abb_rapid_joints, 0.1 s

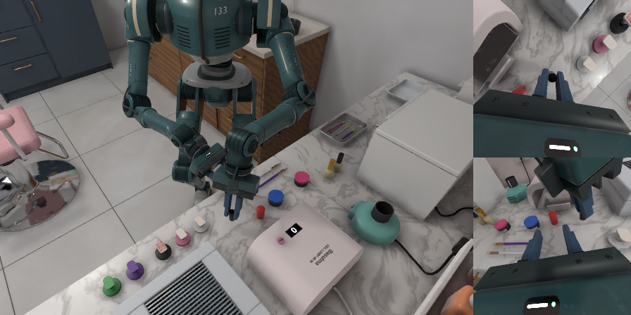R joints 33 6 -51 84 -142 32 -10, 538 135 69, 53 77 -35, 82 -57 0, 41. L joints 60 20 -53 67 -132 81 17, 636 143 62, 33 -10 -94, -30 -95 0, 16. Torso joints 339. Camera 1078 203 714, -71 -7 -71, -9 100 -1
T_ROB_R: MoveAbsJ [33.2,6.5,-50.9,84.5,-141.5,32.0,-9.6], vmax, fine, tool0;
T_ROB_R: g_MoveTo 40.6;
T_ROB_L: MoveAbsJ [60.1,19.7,-52.8,66.9,-132.4,80.9,17.1], vmax, fine, tool0;
T_ROB_L: g_MoveTo 15.9;
Set_torso [339.5];

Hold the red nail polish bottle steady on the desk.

T_ROB_R: MoveAbsJ [35.7,2.9,-52.2,77.1,-139.9,28.9,-11.6], vmax, fine, tool0;
T_ROB_L: MoveAbsJ [61.7,23.5,-51.3,71.7,-129.2,85.5,14.8], vmax, fine, tool0;
T_ROB_L: g_MoveTo 11.6;
